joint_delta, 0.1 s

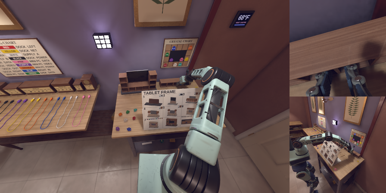R joints 30 70 19 59 2 24 -38, 789 -206 30, 55 8 -83, 14 -99 0, 26. Torso joints 422. Base. Camera -1 137 706, 67 2 -74, 3 -100 0

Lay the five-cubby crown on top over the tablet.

R497499496502501497506474
